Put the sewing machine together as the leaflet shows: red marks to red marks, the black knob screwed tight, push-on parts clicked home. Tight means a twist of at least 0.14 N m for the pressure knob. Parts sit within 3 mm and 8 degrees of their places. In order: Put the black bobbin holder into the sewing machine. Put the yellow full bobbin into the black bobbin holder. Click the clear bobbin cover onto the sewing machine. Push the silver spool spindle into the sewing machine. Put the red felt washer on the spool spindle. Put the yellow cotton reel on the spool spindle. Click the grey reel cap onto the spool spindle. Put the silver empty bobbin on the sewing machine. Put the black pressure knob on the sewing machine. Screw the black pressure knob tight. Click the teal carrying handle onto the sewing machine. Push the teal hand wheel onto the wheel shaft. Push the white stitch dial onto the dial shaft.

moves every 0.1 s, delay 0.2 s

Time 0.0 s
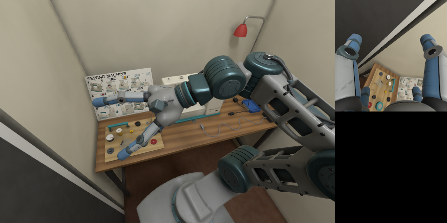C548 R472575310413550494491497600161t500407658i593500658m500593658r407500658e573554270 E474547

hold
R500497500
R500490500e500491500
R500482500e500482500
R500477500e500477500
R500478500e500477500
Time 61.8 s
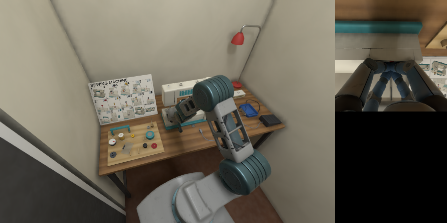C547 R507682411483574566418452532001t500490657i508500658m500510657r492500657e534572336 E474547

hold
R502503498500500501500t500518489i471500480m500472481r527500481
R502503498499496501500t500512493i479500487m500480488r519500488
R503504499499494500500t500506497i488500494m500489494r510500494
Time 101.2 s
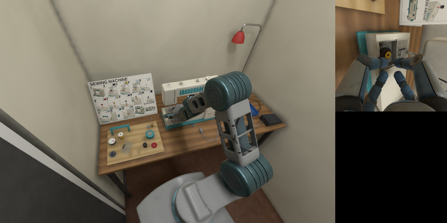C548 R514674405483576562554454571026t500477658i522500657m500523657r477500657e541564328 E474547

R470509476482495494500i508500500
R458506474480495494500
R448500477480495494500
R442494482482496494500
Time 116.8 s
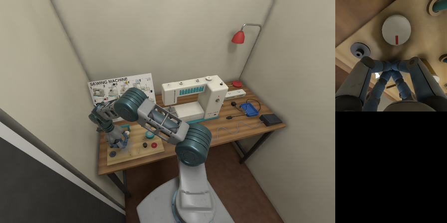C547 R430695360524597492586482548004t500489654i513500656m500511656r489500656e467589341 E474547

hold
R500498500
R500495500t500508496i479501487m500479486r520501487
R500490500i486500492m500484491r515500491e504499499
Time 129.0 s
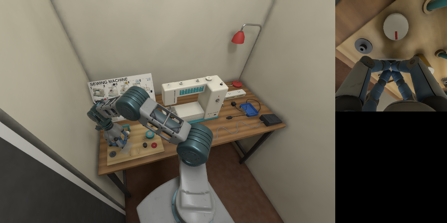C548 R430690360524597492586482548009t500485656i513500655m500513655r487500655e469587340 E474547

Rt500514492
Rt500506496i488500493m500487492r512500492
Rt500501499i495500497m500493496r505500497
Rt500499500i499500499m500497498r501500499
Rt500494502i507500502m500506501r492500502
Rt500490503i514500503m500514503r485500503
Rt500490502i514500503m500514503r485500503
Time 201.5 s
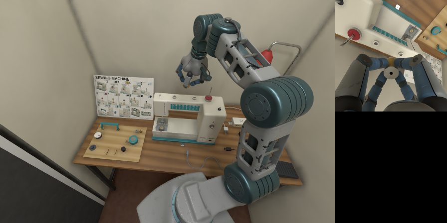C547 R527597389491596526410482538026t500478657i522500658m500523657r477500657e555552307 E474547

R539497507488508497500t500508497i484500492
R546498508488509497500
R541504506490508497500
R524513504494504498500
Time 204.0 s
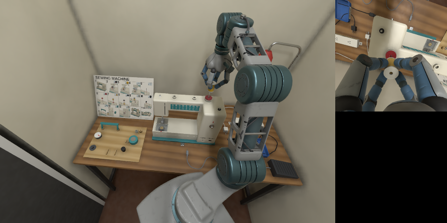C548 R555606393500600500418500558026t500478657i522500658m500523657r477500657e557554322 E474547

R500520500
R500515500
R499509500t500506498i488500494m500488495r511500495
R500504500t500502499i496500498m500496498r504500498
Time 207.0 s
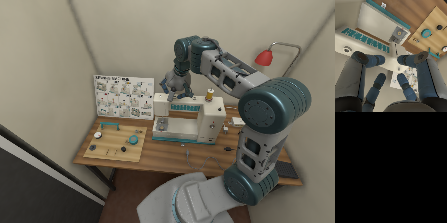C547 R503611381483594530408474530045t500468658i532500658m500532658r468500658e553551301 E474547

R440522486507487509500
R440523487506486508500
R440524488505486508500
R441526488504487507500
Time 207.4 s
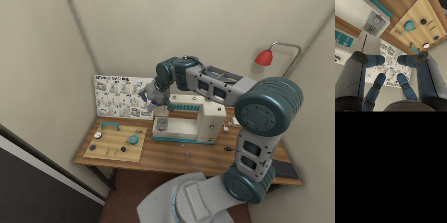C547 R477620376466587536409460509045t500468658i532500658m500532658r468500658e549551301 E474547

R442526488503487505500
R442528488502486504500
R442529489502487503500
R442530490501488501500
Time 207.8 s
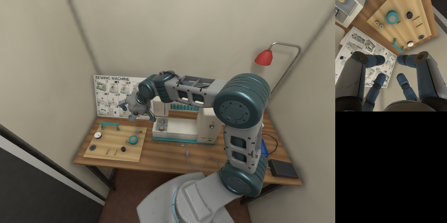C547 R452630371452581533413453489045t500468658i532500658m500532658r468500658e538554309 E474547

R442531490500488498500
R444533491498488494500e449527525
R445534491497489491500e444530525
R445536491496489486500e438534525
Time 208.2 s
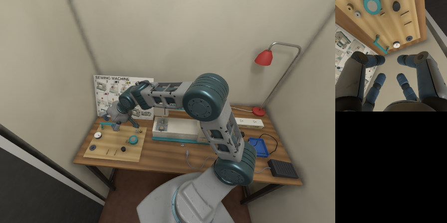C548 R424644365447581523416454471045t500468658i532500658m500532658r468500658e515564322 E474547

R445539491495490482500e427535526
R448542492495491479500e419540523
R450544493495491476500
R456546493495492477500
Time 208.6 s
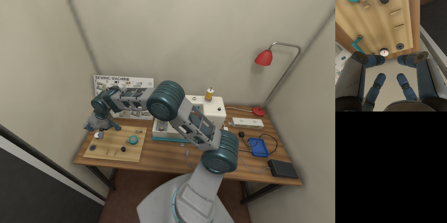C547 R405658362461591511413468462045t500468658i532500658m500532658r468500658e494575330 E474547

R462550493496494480500
R473545495498496486500
R484536496499497492500
R493521499500499497500
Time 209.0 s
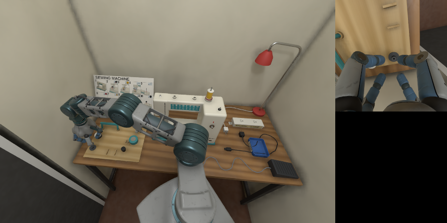C548 R387678359492600501412494453045t500468658i532500658m500532658r468500658e459594336 E474547

R498508500
hold
hold
R499509501
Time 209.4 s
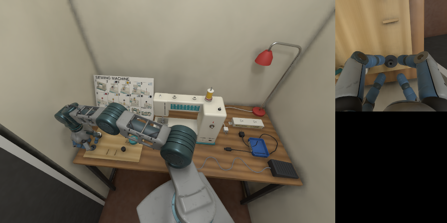C548 R383688358500600499413500451045t500468658i532500658m500532658r468500658e448603336 E474547

R499518501
R499520500
R499515499
R500509500
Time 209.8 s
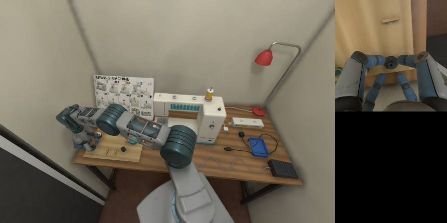C548 R383692358500600500413500451045t500468658i532500658m500532658r468500658e448605336 E474547

hold
Rr499500500
Rt500505500i494500500m500495500r505500500
hold
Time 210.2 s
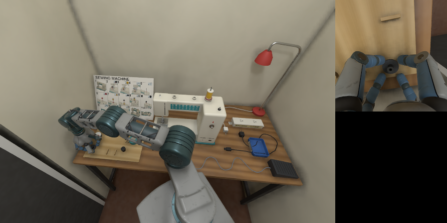C547 R382696358500600500413500451045t500468658i532500658m500532658r469500657e447607336 E474547

Rt500505500i494500500m500495500r505500500
Rt500505500i494500500m500495500r505500500
Rt500505500i494500500m500495500r505500500
Rt500505500i494500500m500495500r505500500
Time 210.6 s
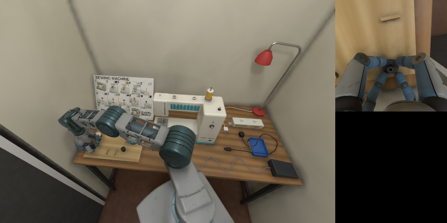C547 R383696358500600500413500451035t500474658i527500658m500527658r473500658e447607336 E474547

Rt500505500i494500500m500495500r505500500
Rt500505500i494500500m500494500r505500500
Rt500506500i493500500m500494500r506500500
Rt500506500i493500499m500494500r506500500
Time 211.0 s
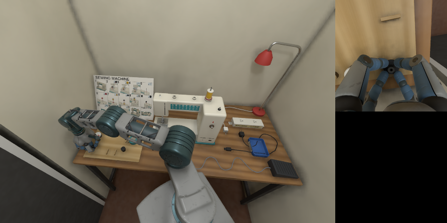C547 R382696358500600500413500451024t500479658i522500658m500522658r478500658e447607336 E474547

Rt500501500i492500499m500499500r501500500
Rt500504498i495500498m500495498r504500498
Rt500507496i490500495m500491495r509500495
Rt500508496i490500494m500490495r511500495
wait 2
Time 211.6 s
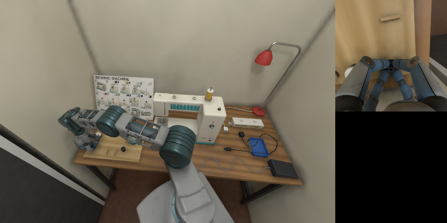C547 R382696358500600500413500451019t500482658i518500659m500519658r481500658e447607336 E474547

R501497500
R501491500e504497500
R500485500
R500484500
R500489500
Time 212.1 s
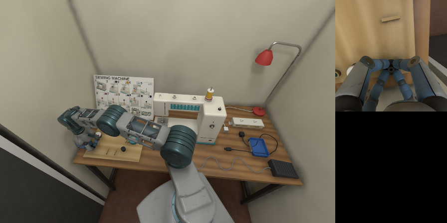C548 R383692358500600500413500451019t500482658i518500658m500519658r481500659e448605336 E474547

hold
hold
hold
R511488501501504502500
R523476503501509505500
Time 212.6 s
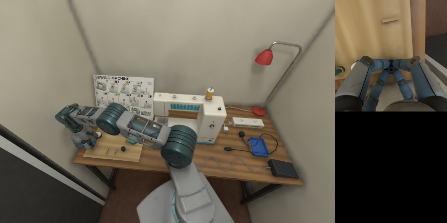C548 R383689358500600500413500451019t500482658i518500658m500519658r481500659e448603335 E474547

R538465505502514509500
R548463506502516512500
R554462506502516514500
R556462507503517516500
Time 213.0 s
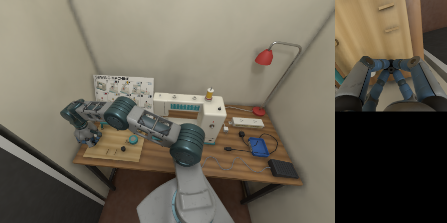C548 R394679359490599503407492465018t500482658i518500658m500519658r481500659e469588335 E474547

R556463507503517516500e579462480
R556464507503517515500e574467476
R557465508502517514500
R556467508502518514500
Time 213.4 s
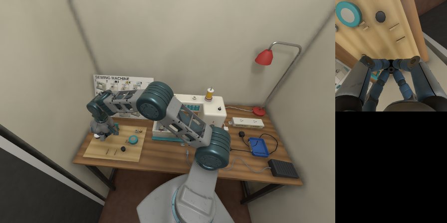C548 R414665362472595512405474484018t500482658i518500658m500519658r481500658e494574330 E474547

R556467509502518512500
R556466509501518510500
R556467510500518508500
R556468510500518507500
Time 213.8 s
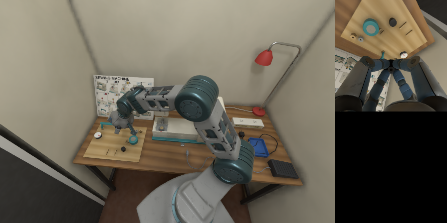C547 R437650366457587525411454507018t500482658i518500658m500519658r481500658e521561318 E474547

R556468510499518505500
R556468511498518503500
R556469512498517501500
R556469513498517499500
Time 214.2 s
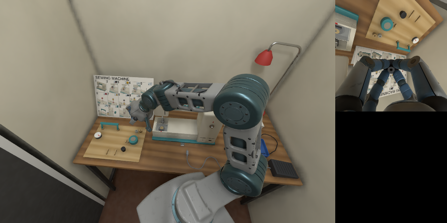C547 R461636370456581537422444529018t500482658i518500658m500519658r481500658e542553306 E474547

R556469513497516498500
R556470514496515497500
R556470514495515495500
R556470515493514493500
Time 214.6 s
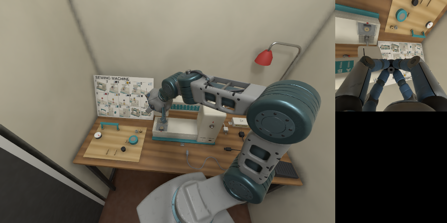C547 R488621376466582545434445551018t500482658i518500658m500519658r481500658e557549293 E474547

R556471516490510491500
R557472517488506489500
R558473518485503488500
R555475517484502489500
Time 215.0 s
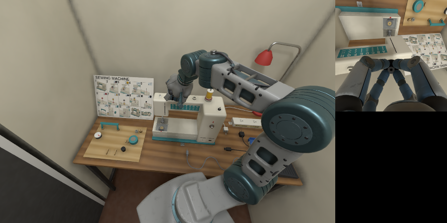C547 R513609381482590540439458567018t500482658i518500658m500519658r481500658e559549293 E474547

R541483513487501493500
R526491509491501496500
R518494506493500497500
R517495507494500497500
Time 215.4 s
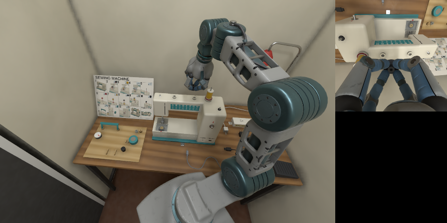C548 R532600386493597524437477574018t500482658i518500658m500519658r481500658e557549302 E474547

R518495507495500497500e491500517
R518495507495500498500e486495515
R518497506494500498500e483494513
R528504509491500497500
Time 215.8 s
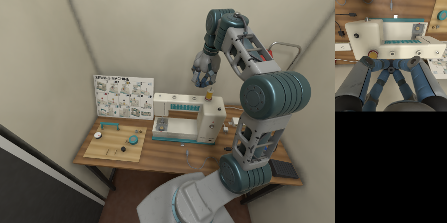C547 R539598388497599515437486576018t500482658i518500658m500519658r481500659e555550310 E474547

R538509511489500498500
R532514510492500498500
R517518505496500499500
R504513501
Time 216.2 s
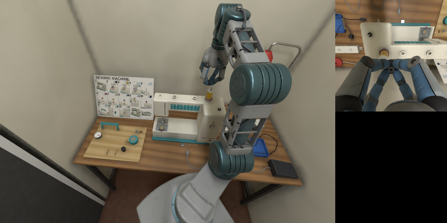C548 R551598391499600503436497577018t500482658i518500658m500519658r481500659e552550319 E474547

R500505500
hold
hold
R500501500
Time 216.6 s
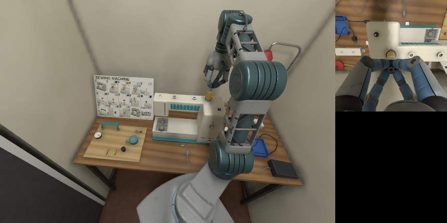C548 R555603393500600500436500577018t500482658i518500658m500519658r481500659e553551322 E474547

R500502501
R500504500
R500504500
R500505500
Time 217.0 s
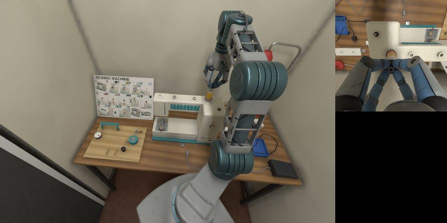C548 R555603393500600500436500577018t500482658i518500658m500519658r481500659e553551322 E474547

R500505500
hold
hold
hold
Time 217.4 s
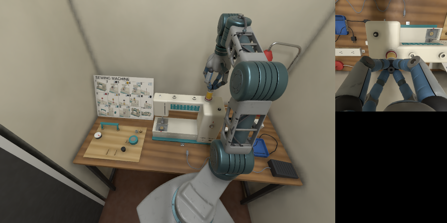C548 R555606393500600500436500577018t500482658i518500658m500519658r481500659e553551321 E474547

R500506500
R500511500
R500511500
R500508500
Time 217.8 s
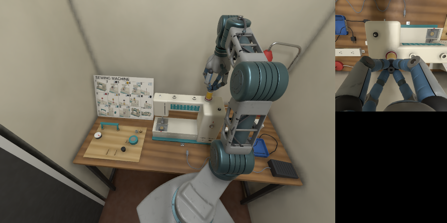C548 R555607393500600500436500577018t500482658i518500658m500519658r481500659e553551321 E474547

R500506500
R500505500
R500506500
R500507500
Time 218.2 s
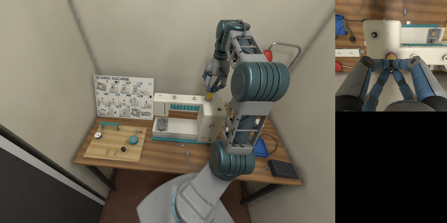C547 R555610393500600500436500577018t500482658i518500658m500519658r481500659e553551321 E474547

hold
hold
R500504500
R500502500
R500500500
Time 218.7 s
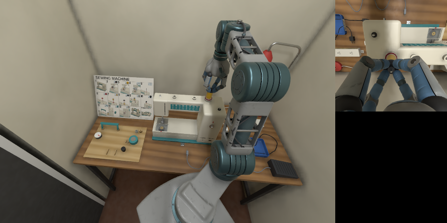C547 R555610393500600501436500577018t500482658i518500658m500519658r481500658e553551321 E474547

R500499500
R500498500
hold
hold
R500499500
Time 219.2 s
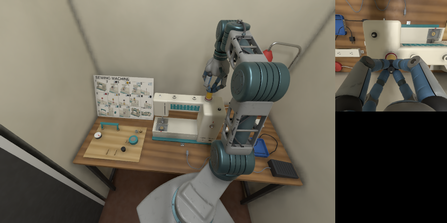C548 R555610393500600500436500577018t500482658i518500658m500519658r481500659e553551321 E474547

R500502500r510500495
Rt500502498i495500497m500495497r505500497
Rt500493499i506500499m500505498r495500498
Rt500488499i512500499m500511499r489500499
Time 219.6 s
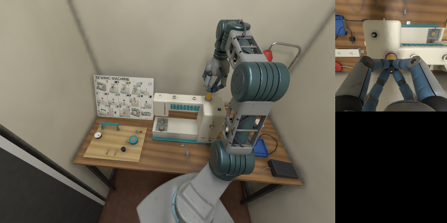C548 R555610393500600500436500577018t500482658i518500658m500519658r481500658e553551321 E474547

Rt500487500i514500500m500512500r487500500
Ri509500500r491500500
Rr496500500
hold
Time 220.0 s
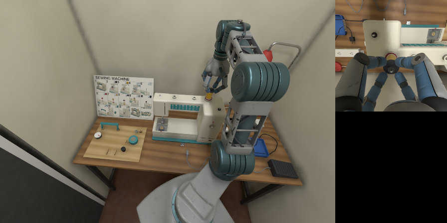C548 R555610393500600500436500577038t500471657i528500657m500528657r472500657e553551321 E474547

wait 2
R500499500
Rt500504500i496500500m500495500r504500500
R500499500
Rt500504500i496500500m500495500r504500500
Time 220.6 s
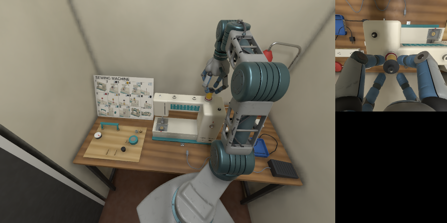C548 R555610393500600500436500577043t500469657i531500657m500531657r469500657e553551321 E474547

Rt500504500i496500500m500495500r504500500
Rt500504500i496500500m500495500r504500500
Rt500504500i496500500m500495500r504500500
Rt500504500i496500500m500495500r504500500
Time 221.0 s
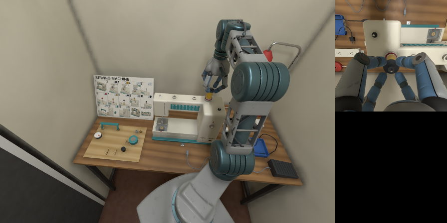C548 R555610393500600500436500577032t500474657i526500657m500525657r474500657e553551321 E474547

Rt500504500i496500500m500495500r504500500
Rt500504500i496500500m500495500r504500500
Rt500504500i496500500m500495500r504500500
Rt500504500i496500500m500500499r504500500
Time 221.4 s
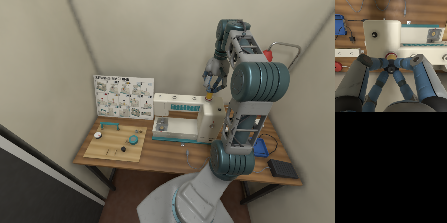C548 R555610393500600500436500577021t500480657i521500657m500519658r479500657e553551321 E474547

Rt500505500i496500500m500500499r504500500
Rt500499500i496500500r499500500
Rt500502498i497500498m500494498r504500498
Rt500504497i496500497m500491496r507500496
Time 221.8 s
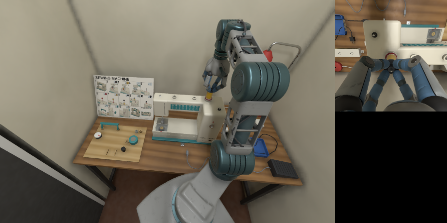C547 R555610393500600500436500577019t500482658i518500657m500520658r481500658e553551321 E474547

Rm500491497r507500497
Rt500503499i498500499m500494498r503500499
hold
hold
